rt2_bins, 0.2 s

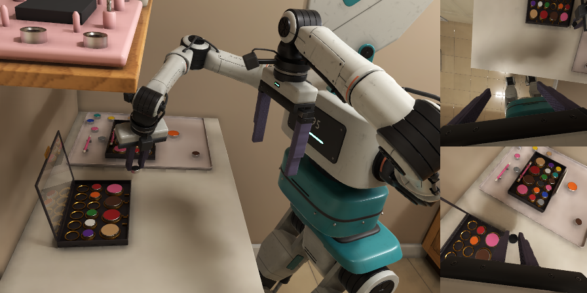R 504 -285 77, 3 -39 -92, -99 -10 1, 25. L 291 64 293, 0 0 -100, 0 -100 0, 128. Base. Camera 713 643 683, -40 -78 -49, -91 40 11

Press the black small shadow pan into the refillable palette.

0 162 147 128 129 127 143 255 128 128 128 128 128 128 0 128 128 128
